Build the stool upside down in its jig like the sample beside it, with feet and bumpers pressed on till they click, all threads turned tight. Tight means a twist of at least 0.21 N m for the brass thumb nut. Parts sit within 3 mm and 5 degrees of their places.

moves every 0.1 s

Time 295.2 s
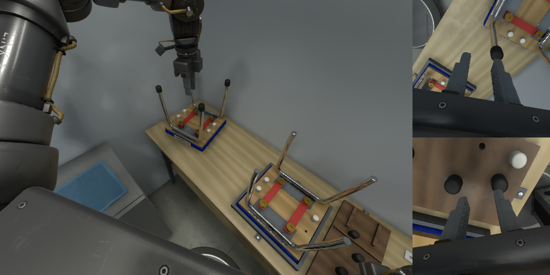C549 R607669243501600500473500404034e654567220 L482590383500600500534500594029e436508342

R507509450500501501500
R506509464
R504510478500500500500
R502507490
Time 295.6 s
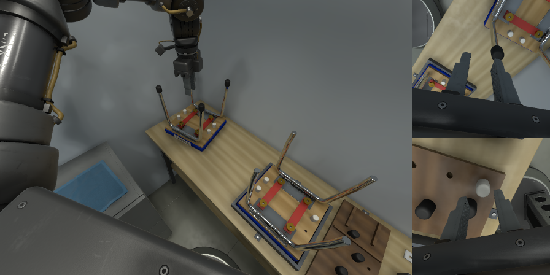C549 R609673229500600500472500404034e653565202 L482590383500600500534500594029e436508342

hold
hold
hold
hold
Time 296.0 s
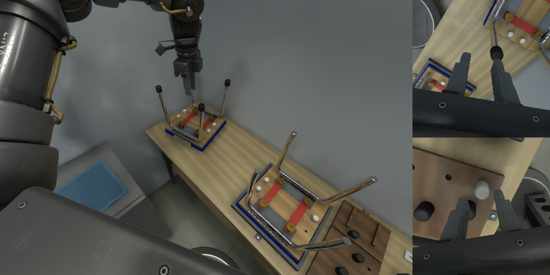C549 R609674229500600500472500404034e653565201 L482590383500600500534500594029e436508341

R499506500
R498512500
R498517500500501500500
R499519500
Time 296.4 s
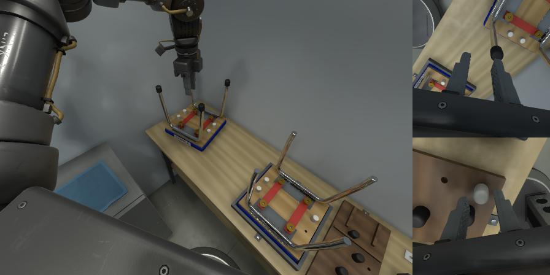C549 R609679229500600500471500404034e653568204 L482590383500600500534500594029e436508341

R500517500
R500513500
hold
R499502500
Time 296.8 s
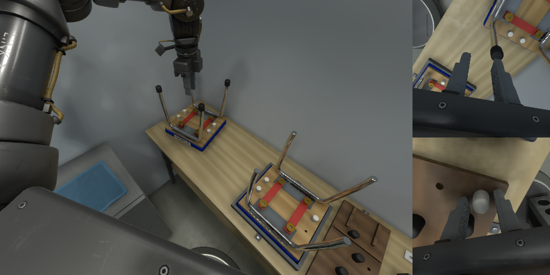C549 R609684229500600500471500404034e652571206 L482590383500600500534500594029e436508341

hold
R500500500500500500466
hold
hold
hold
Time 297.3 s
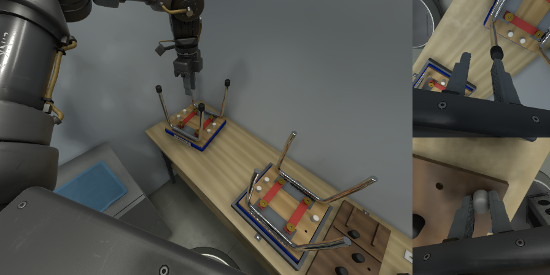C549 R609684229500600500471500404021e652571206 L482590383500600500534500594029e436508341

hold
hold
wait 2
R500491500
R500482500
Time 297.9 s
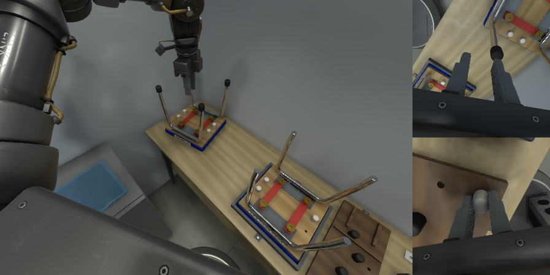C549 R609681229500600500471500404020e652570205 L482590383500600500534500594029e436508341

R499474504
R498471510
R496472523
R495475536
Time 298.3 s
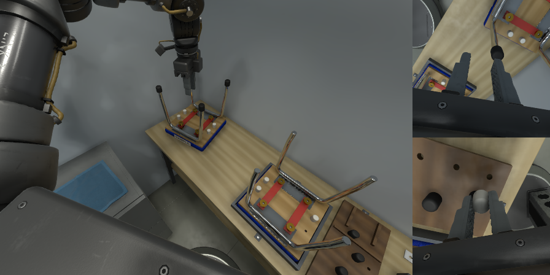C549 R608670235500600501471501404020e653566206 L482590383500600500534500594029e436508342

R493478547
R492481552499499500500e500499561
R490485554e497496564
R488489554500497500500
